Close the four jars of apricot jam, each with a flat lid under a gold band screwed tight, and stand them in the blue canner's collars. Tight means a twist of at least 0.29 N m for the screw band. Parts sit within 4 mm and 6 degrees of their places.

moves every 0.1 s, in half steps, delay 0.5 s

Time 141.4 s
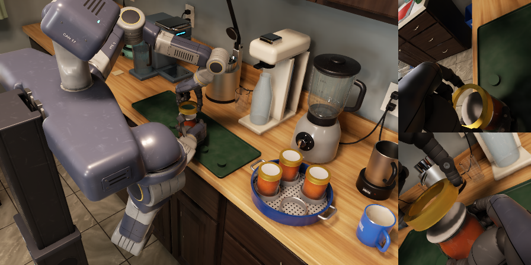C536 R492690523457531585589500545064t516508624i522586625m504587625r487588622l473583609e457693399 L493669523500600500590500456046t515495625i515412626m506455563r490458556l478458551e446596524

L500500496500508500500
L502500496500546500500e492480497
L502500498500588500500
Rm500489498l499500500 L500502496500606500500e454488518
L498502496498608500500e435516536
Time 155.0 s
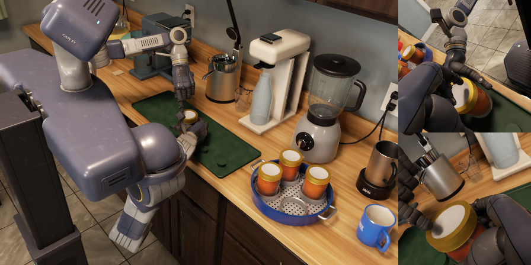C536 R492688523458540582589499546088t515495625i521599625m504598625r488599622l473596607e455692402 L482670535500600500470500595060t515505625i515402626m506457574r490460566l478460559e406625538

R504490496487500493500
L502498496502500500500
R500498498 L500498496
hold
hold
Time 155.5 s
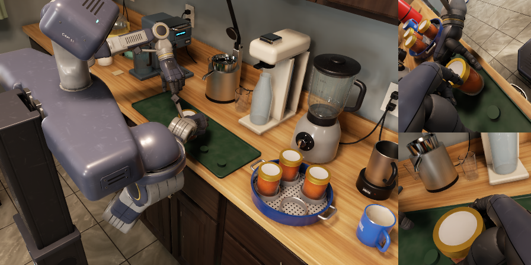C536 R493685522464562569588500547088t515495625i521599625m504598625r488599622l473596607e449685413 L475669544500600500451500587060t515505625i515402626m506457574r490460566l478460559e397625537

hold
hold
R498500498
hold
hold
R500496496500502500500t500501500i500498500m500498500r500499500l500498501
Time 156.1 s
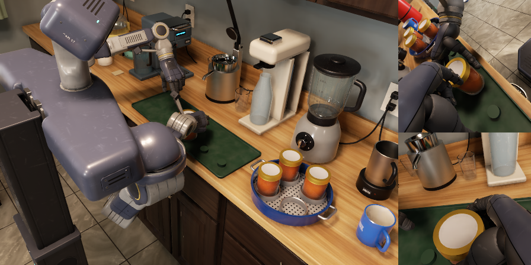C536 R493685523464564568589500546088t515495625i521599625m504598625r488599622l473596607e449684414 L475669544500600501451499587060t515505625i515402626m506457574r490460566l478460559e396625537

R501496494t500510500i500490500m500490500r500490500l500490502
R501496494500502500500t500511500i500488500m500488500r500489500l500489502
Rt500511500i500489500m500488500r500489500
R500498498t499502500i500496500m500495500r500496500
Rt500497500i500495500m500501500r500495500
Rt500507500i499497500m500498500r500495500
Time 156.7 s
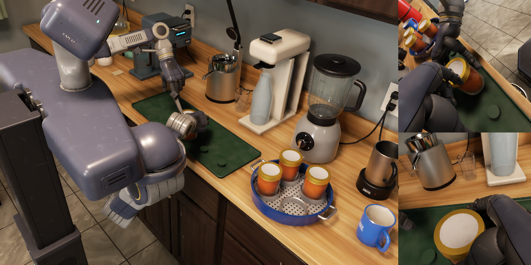C536 R493685522465564568589500546083t515498625i521595626m504595625r488596622l473592608e449684414 L475669544500600501451499587060t515505625i515402626m506457574r490460566l478460559e396625537

Rt501525498i499489499m500494499
Rt502540494i499483498m500489498
R500496496t502542492i500480497m500488498r500494499
R500484496t502542491i500477497m500486498l500498500
R502470496m500485498l500497500
R505458491
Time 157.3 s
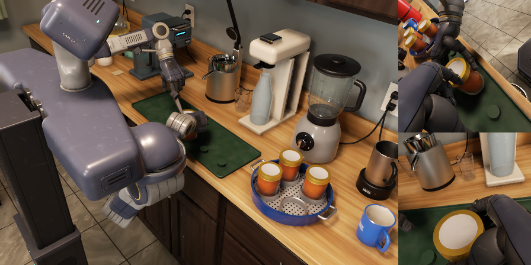C536 R493684522465564568589500545067t515504625i521585626m504587625r488584622l473584609e448684414 L475669544500600501451499587060t515505625i515402626m506457574r490460566l478460559e396625537

R514456479t503540492i499478497
R534462457500502500500t503537493i499480497m501486498
R554472437500504500500t502534494i499482498m501487498r501494500e512508501
R569482425500504500500t501531495i500483498m501488498r501495500e520512496
R571486421500504500500t501530496i500484499m501489499e526514494
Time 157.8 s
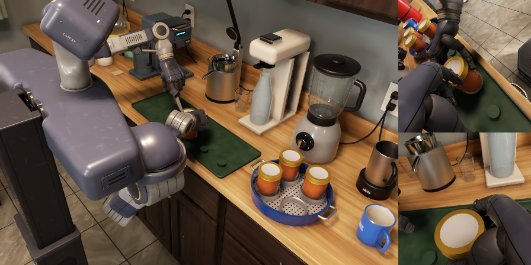C536 R493681522465564568589500545063t515507625i521584625m504587625r487584622l473582609e448683416 L475670544500600501451499587060t515505625i515402626m506457574r490460566l478460559e396625537

R573488421500506500500t501529497e528512497
R571486423500506500500t502528497i500485499e529510505
R573480425500506500500e530504519
R575476427500508500500t503536494i499482498m500488498e533494529
R576472431500508500500t503541492i499480497m500487498r500494499e538488541
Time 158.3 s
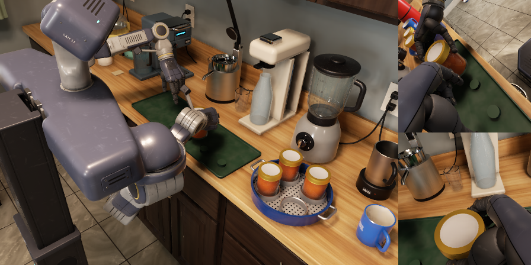C536 R507674508467565569591500542064t515506625i521584625m504587625r487584622l473581609e452685416 L475669544500600501451499587060t515505625i515402626m506457574r490460566l478460559e396625537

R578470434500510500500t504542492i499479497e545482548
R579464438500512500500t504541492e551474553
R579460440500512500500t503540492i500480497e559468555
R579458440500512500500t503539493e569464554
R579456442500512500500t503538493i500481497e575462547
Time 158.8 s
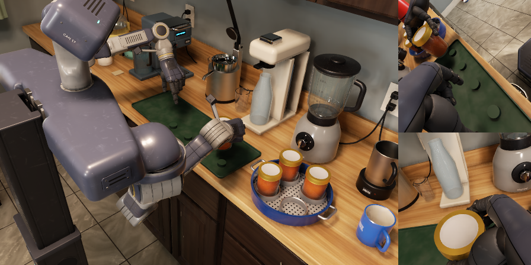C536 R527669488472564571593500536064t515506624i521583626m504586626r488584622l473581609e461685421 L475669544500600501451499587060t515505625i515402626m506457574r490460566l478460559e396625537

R577458441500512500500t502536494m501488498e578460539
R576462435500512500500e579464529
R571470427502510500500t502535494i500483498e580468515
R565478420502510500500r501495500e579472503
R550494413t502534495e570482491
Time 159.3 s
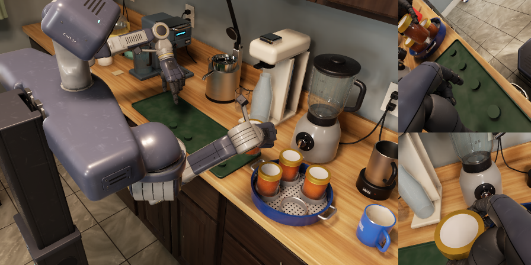C536 R550660472480564574597500526064t515506625i521583625m504586626r487583621l473581609e479677435 L475670544500600501451499587060t515505625i515402626m506457574r490460566l478460559e396625537

R536508410i499483498
R521526408500498498500
R509542409500496498500
R505550425500496500500
R503554449
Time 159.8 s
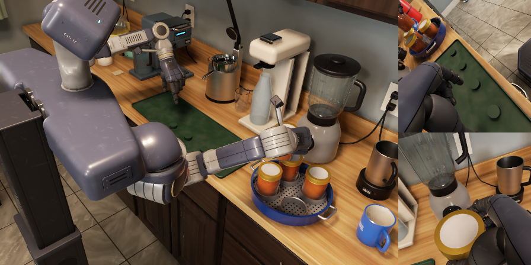C536 R570652453488564576599500516064t515506625i521583625m504586626r487584622l473581609e501668437 L475670544500600501451499587060t515505625i515402626m506457574r490460566l478460559e396625537

R502560474500498500500
R499560492e473524490
R496548498
R496532498
R498514496
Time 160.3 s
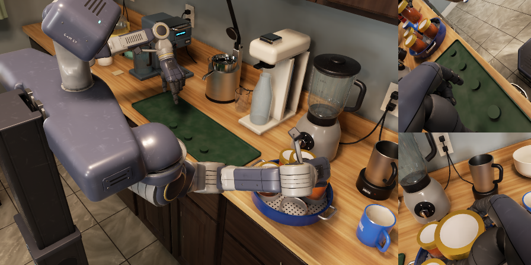C536 R575663431486564576598500518064t515506625i521583625m504586626r487584622l473581609e509673428 L475669544500600501451499587060t515505625i515402626m506457574r490460566l478460559e396625537

hold
R500496498
hold
hold
hold
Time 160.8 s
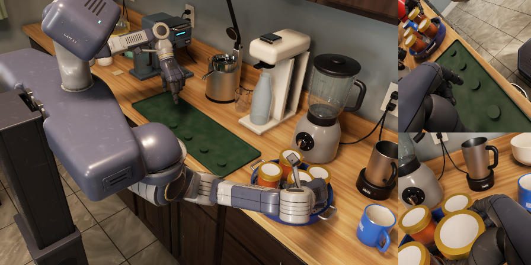C536 R575676429485564575598500519064t515506625i521583625m504586626r487584622l473581609e503678426 L475669544500600501451499587060t515505625i515402626m506457574r490460566l478460559e396625537

R498508498
R496518498
R496522498
R498520498
R498520498
R498518496
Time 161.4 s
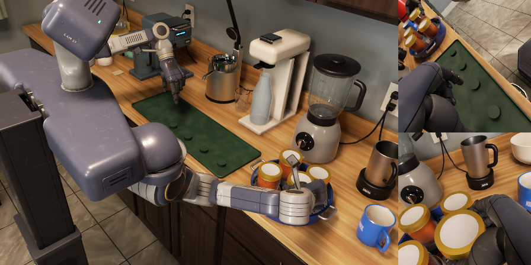C536 R575677430486564575598500519064t515506625i521583625m504586626r487584622l473581609e502678426 L475669544500600501451499587060t515505625i515402626m506457574r490460566l478460559e396625537

R500514496
R498510496
R498504498
hold
hold
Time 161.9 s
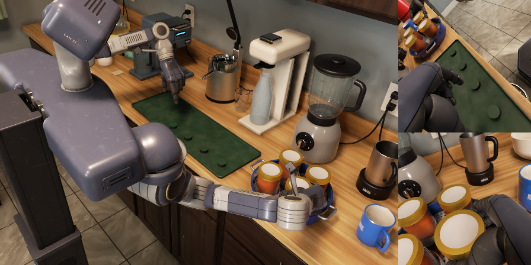C536 R575683430486564575598500519064t515506625i521583625m504586626r487584622l473581609e499681425 L475669544500600501451499587060t515505625i515402626m506457574r490460566l478460559e396625537

R500500498t502526497i500487499m500491499r501496500
Rt501509500i500496500m500497500r500499500
Rt500499500i500501500m500501500r500501500l500501500
Rt500498500i500502500m500502500r500502500l500503500
Rt500497500i500503500m500503500r500504500l500504500
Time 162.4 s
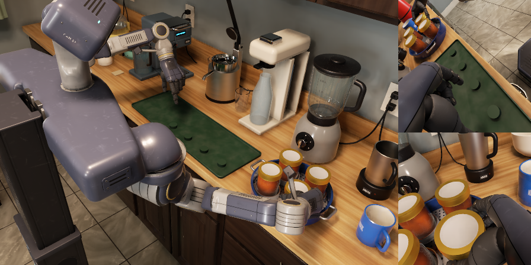C536 R575685430486564575598499519065t515505624i521584625m504587626r488584622l473581609e498682424 L475669544500600501451499587060t515505625i515402626m506457574r490460566l478460559e396625537

Rt500497500i500504500m500504500r500505500l500504500
Rt500490500i500513500m500511500r500513500l500512497
Ri500513500m500511500r500512500l500513497
Rr500510500
hold
Rl500503499
R501494488500500502500
R504488478498502502500
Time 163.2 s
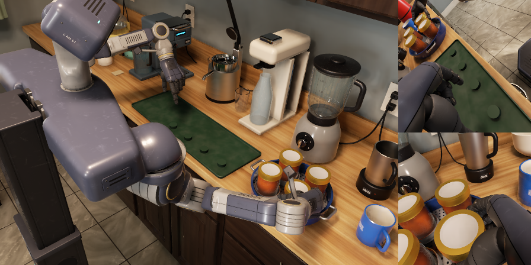C536 R575685430486564575598500519088t515494625i521597626m504598626r487597622l472594607e498682424 L475669544500600501451499587060t515505625i515402626m506457574r490460566l478460559e396625537

R509488463
R513490451498504500500
R524492435498508500500e547488488
R533490429498510500500
R539486426498510500500
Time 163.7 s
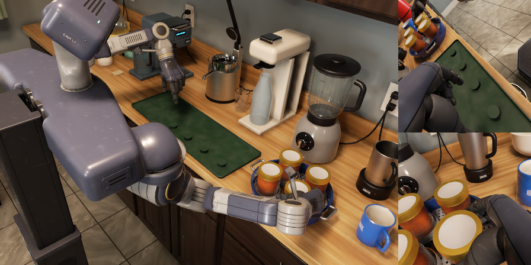C536 R575684428486564575598501518093t515493624i521600625m504601626r487601622l472599605e500681424 L475669544500600501451499587060t515505625i515402626m506457574r490460566l478460559e396625537

R539486428498510498500
R536486436498508498500
R531488449498508500500
R523490462498506500500
R515492472498504498500
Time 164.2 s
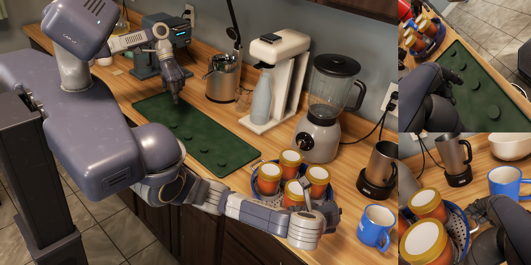C536 R583681411491566575599501511093t515493624i521600625m504601626r487601622l472599605e514678418 L475669544500600501451499587060t515505625i515402626m506457574r490460566l478460559e396625537

R509494485
R502498496
hold
hold
hold
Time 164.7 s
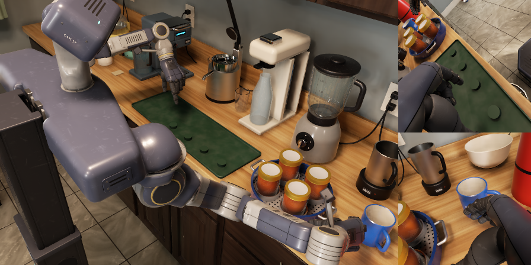C536 R592679398496567574600501505093t515493624i521600625m504601626r487601622l472599605e524674412 L475669544500600501451499587060t515505625i515402626m506457574r490460566l478460559e396625537

hold
hold
hold
hold
hold
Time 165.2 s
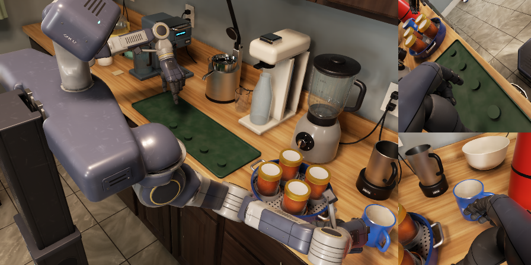C536 R592678398496568574600500505093t515493624i521600625m504601626r487601622l472599605e524674411 L475669544500600501451499587060t515505625i515402626m506457574r490460566l478460559e396625537

hold
hold
hold
hold
hold
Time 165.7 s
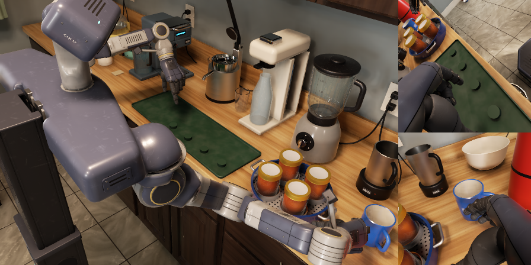C536 R592679398496568574600500505093t515493624i521600625m504601626r487601622l472599605e524674411 L475669544500600501451499587060t515505625i515402626m506457574r490460566l478460559e396625537

done
